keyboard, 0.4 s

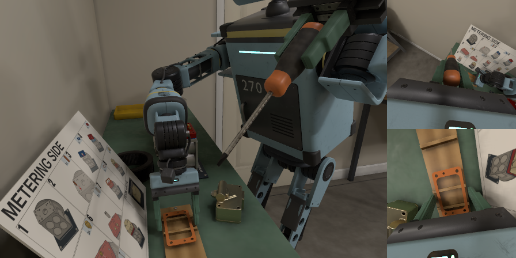R -48 411 477, 6 95 -30, -98 0 -21, 78. L 128 23 317, -62 68 -39, -53 0 85, 29. Base. Camera 1276, -1 35 94, 100 3 0

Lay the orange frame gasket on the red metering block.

R> x6 L> x18
